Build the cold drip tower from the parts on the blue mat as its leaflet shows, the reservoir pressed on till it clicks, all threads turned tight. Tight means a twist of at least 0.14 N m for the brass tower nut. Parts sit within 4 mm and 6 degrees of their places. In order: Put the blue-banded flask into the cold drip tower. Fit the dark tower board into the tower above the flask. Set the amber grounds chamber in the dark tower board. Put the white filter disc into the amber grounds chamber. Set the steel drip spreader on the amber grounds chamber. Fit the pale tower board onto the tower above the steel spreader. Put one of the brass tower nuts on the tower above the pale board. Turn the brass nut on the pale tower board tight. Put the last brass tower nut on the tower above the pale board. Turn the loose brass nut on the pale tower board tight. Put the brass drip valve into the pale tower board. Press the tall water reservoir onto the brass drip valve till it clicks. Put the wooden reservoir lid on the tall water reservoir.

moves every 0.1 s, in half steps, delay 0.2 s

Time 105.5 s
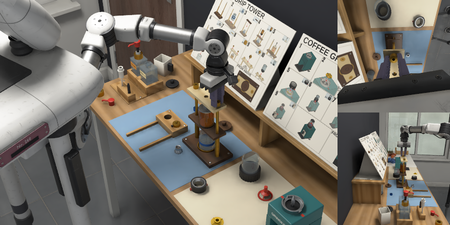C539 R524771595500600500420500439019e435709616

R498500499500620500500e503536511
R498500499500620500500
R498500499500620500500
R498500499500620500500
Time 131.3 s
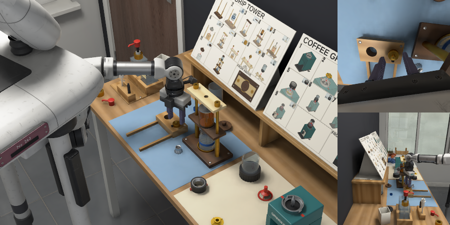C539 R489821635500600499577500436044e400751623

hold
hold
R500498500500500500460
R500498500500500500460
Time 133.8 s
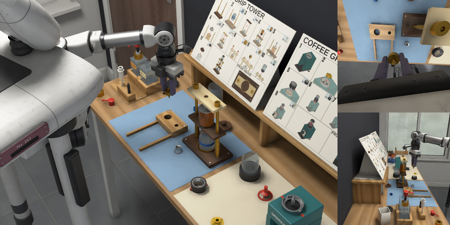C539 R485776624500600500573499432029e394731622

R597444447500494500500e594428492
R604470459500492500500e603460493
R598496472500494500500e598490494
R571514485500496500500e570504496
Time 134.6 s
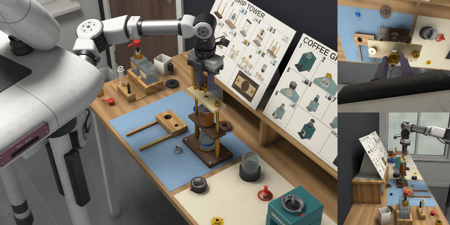C539 R516764608500600500577500437029e426716621

hold
R499502502
R499508502
R499512502
R500512500
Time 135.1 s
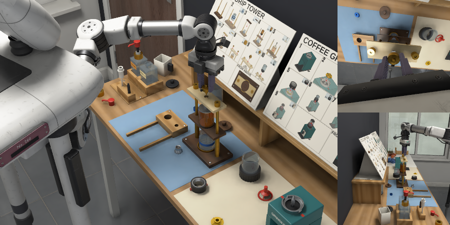C539 R516765608500600500577500437029e426716621

R500510500
R500510500
R500512500
R500512500
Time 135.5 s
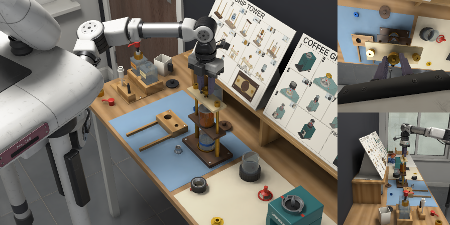C539 R516767608500600500577500437029e426718621

R500512500
R500510500
R500510500
R500510500
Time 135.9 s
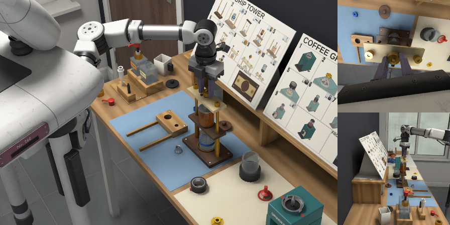C539 R516770608500600500577500437029e426719621

R500510500
R500506500
hold
hold
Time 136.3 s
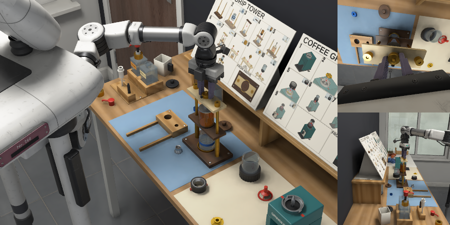C539 R516772608500600500577500437029e426720622

R500504500500500500510
hold
hold
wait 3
R500494500
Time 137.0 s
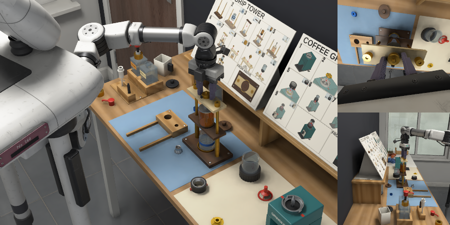C539 R516773608500600500577500437039e426720622

R500478500
R502462505
R508456524504502497500
R513464549509504491505
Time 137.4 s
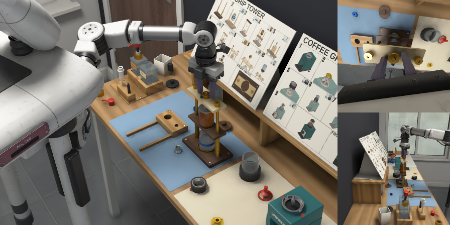C539 R516770608500600500577500437039e426719621

R514486582514508487500
R513510606516510486516
R504538610516512486500
R494562607517512484522
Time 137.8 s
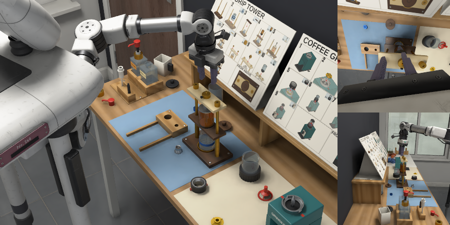C539 R518764621507600507575499434039e425717621

R487578599518514482500
R483588590519514481508
R483596581522514475500
R484600575527512469500
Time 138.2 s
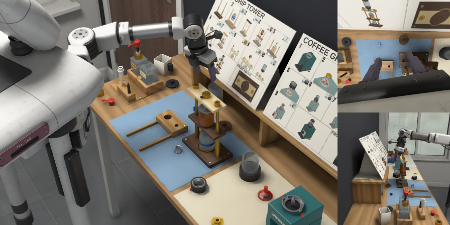C539 R517778643520596518568499427071e417725623

R489602564535508459500
R499598554540504453500e421612486
R510588546541498451500e436632476
R517572536534494457500e464632470
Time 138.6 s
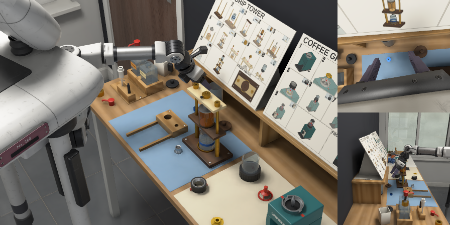C539 R515799659544583535563500422073e401741624

R521552524525494470500
R520534517513496484500
R512516508505498494500
R503504504
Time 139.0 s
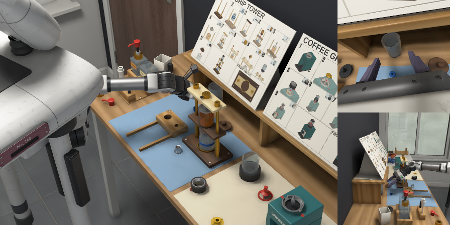C539 R518812666561559552565500424073e393766619

hold
hold
R516512513
R533528528
R543540538
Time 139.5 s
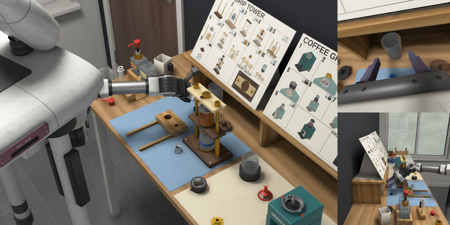C539 R519813667562558553565500424073e394769618

R544542541
R539534534
R530526525
R516514513
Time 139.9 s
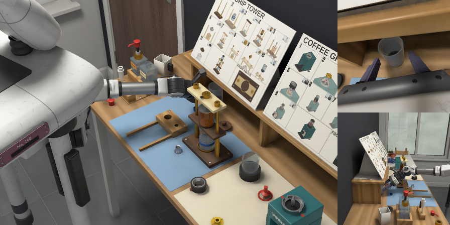C539 R527821675562558553565500424073e405771619

hold
hold
R499500502500500500460
R499500502500500500460
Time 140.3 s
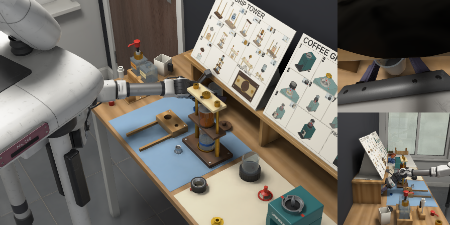C539 R531824678562558553565500424073e410771619

R500500500500500500460
hold
R500500500500500500460
R500500500500500500490
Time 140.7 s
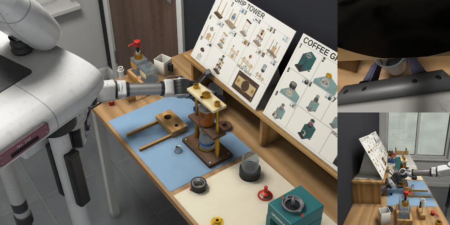C539 R531824678562558553565500424057e410771619

R500500500500500500490
R500500500500500500490
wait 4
R486488488
R469474473
R446458456
R429446441500504500500
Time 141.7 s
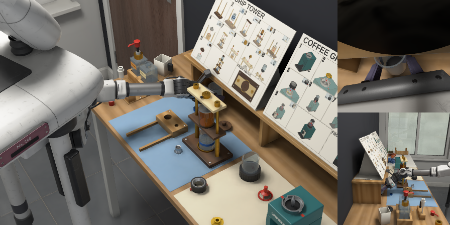C539 R530824677562558553565500424056e409771619

R420434434500506500500
R419426431498508499500e398464483
R428412435498508499500e407448483
R442396443500510500500e425426488
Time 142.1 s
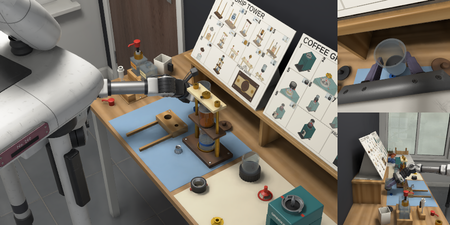C539 R516812666563557552564500423056e391767618

R460380450e451416495
R478370455500504500500e471414499
R494368454500500500500
R505370451500496500500
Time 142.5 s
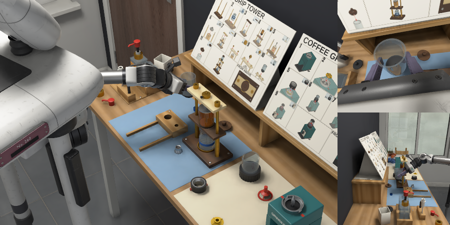C539 R503791653566557549560499420056e374754615

R518378439500492500500
R529392427500490500500
R540414410500492500500
R549440397501494498500
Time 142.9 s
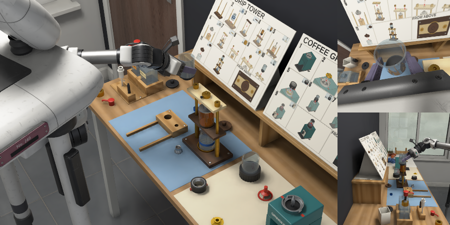C539 R503764642564558550562499421056e375736617

R550476391e591466520
R547508396500498500500e591484520
R534526425
R520530456
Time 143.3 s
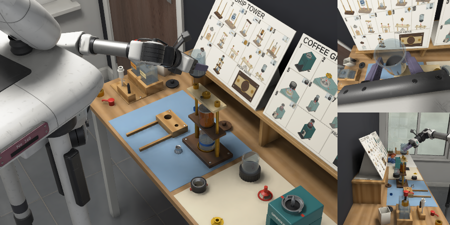C539 R513751621562557554566500425056e391724621

R507520481
hold
hold
R500500500
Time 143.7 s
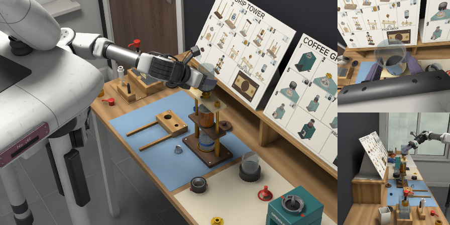C539 R518756610562557554566499425056e402724623

R500502500
R500510500
R500518500
R500518500
R500518500
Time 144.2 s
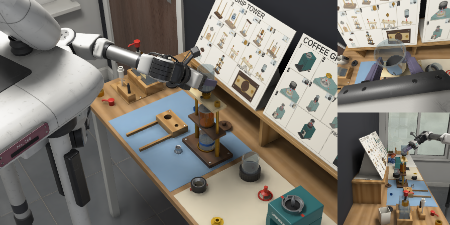C539 R517757610562558554566499425056e402724623

R500516500
R500518500
R502524501
R502530501
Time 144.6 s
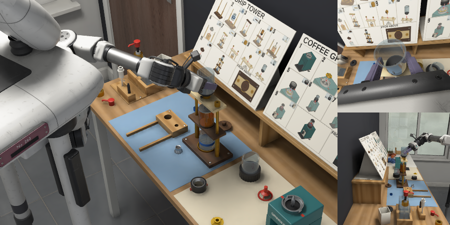C539 R517760610562557554566499425056e402726623

R502532501
hold
hold
R502516501
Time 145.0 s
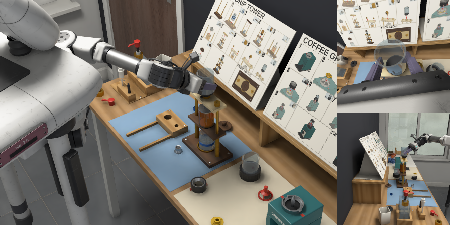C539 R517760610563555555566499425057e402727623

R502504501495500504511
R502502501
hold
hold
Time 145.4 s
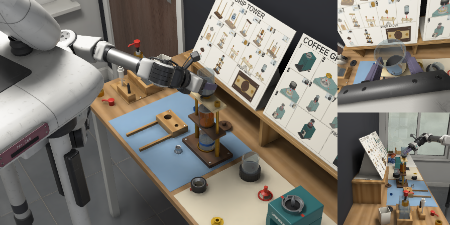C539 R518760610562557554566500425056e402726623

R500500500
hold
R496498498
R486488488
R475476478
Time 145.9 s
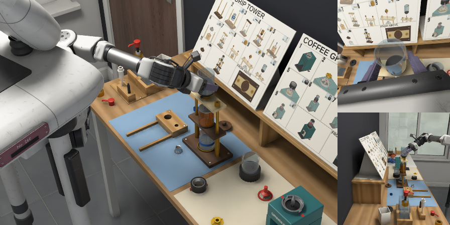C539 R518760610562558554566499425068e402726623

R463470472498502504500e476486494
R451474472493500510500
R433492486476496524500
R419510505462490539494
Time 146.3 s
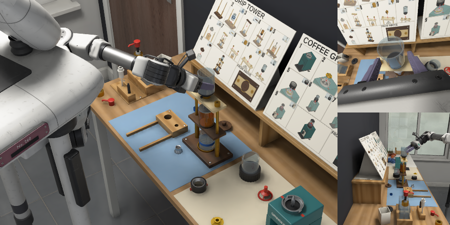C539 R513756606562558553565500424068e399723622

R420518528456476541500
R431524546458460537487
R451528556462448530500e513490500
R466528557464442522494e522500505
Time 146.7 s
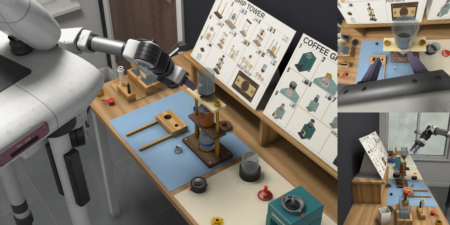C539 R497756606542581541572498431068e391719620

R480528555467440517500e528504508
R490530554467440512495e531512509
R501534550464440508500
R509538548464440504495
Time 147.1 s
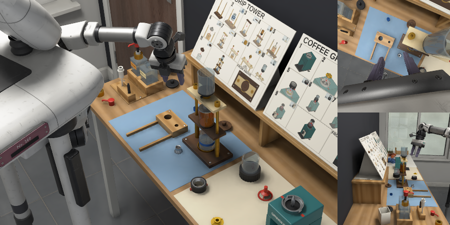C539 R489762618512596527594498466048e394719620

R517544545464440499500
R524548541464440495496
R533554537464440491500
R541558535466440487500
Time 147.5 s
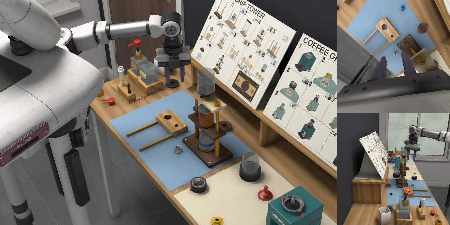C539 R491770628501600503599499510038e401725623

R549564532466442483500
R556570531469442477500
R564578529471442474500
R571586523474444471500
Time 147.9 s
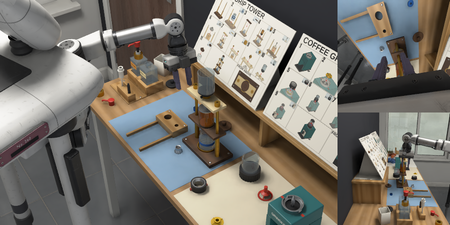C539 R499783636513597478585500552034e405737624

R580596515479448471500
R586602508482454473500
R580596498489468478500
R567582492495480484500
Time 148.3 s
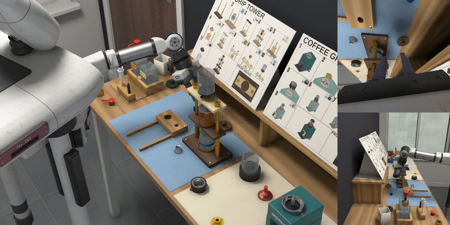C539 R514801641542586471556500583034e406756623

R548560489500490491500
R532540490502494496500
R517518493
R505506498
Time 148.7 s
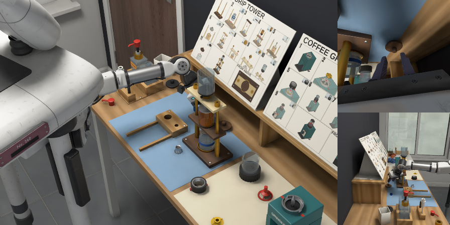C539 R528819640556579474541501591034e412769620

hold
hold
R509514496
R520526492
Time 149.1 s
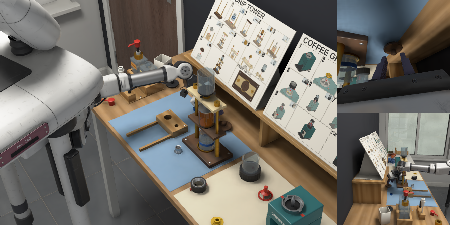C539 R530821639557579475540500592034e413770620

R522530491
R517524493
R509514496
hold
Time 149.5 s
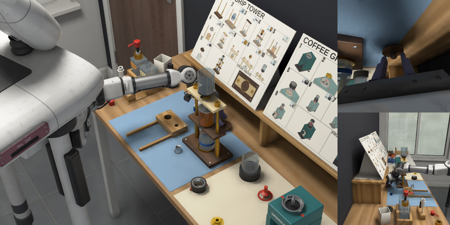C539 R534827638556579475540500592034e416772619

hold
R500500500500500500466
hold
hold
hold
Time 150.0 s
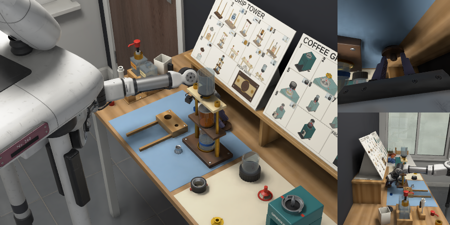C539 R535828637557579475540500592034e417773619

hold
hold
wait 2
R487480504
R472458510
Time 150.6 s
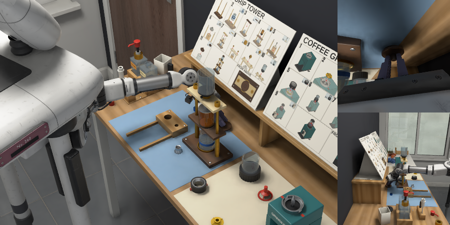C539 R535828637557579475540500592016e417773619

R460434517500498500500
R451418520498496499500
R447398520498492499500
R449382516500488500500
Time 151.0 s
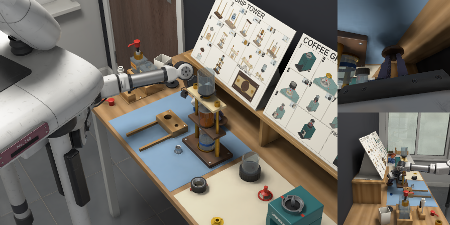C539 R530820639557579476539500592016e412769620

R457372514500486500500
R466368509500486500500
R477366501499488502500
R484366492499490502500
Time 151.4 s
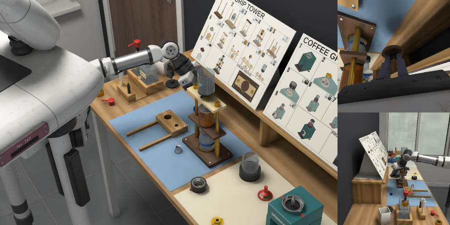C539 R519795643559578481532500595016e400758622

R492366480500492500500e494432503
R496366469500494500500
R500370453498496499500
R504376441
